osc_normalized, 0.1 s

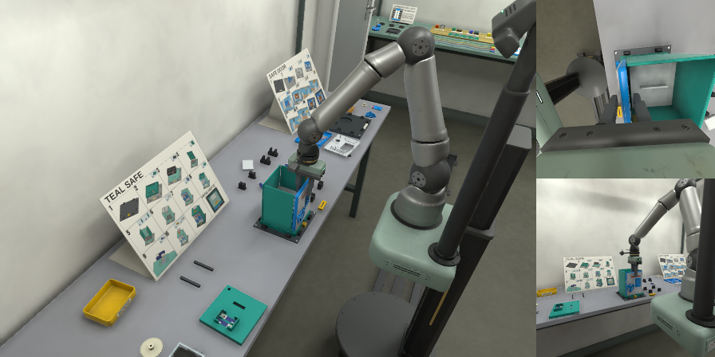R 389 132 161, 0 0 -100, 100 0 0, 28. Camera 50 1105 989, 35 -71 -61, -89 -46 3

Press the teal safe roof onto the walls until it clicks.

[0.000, 0.000, 0.035, 0.000, 0.000, 0.000, 0.49]
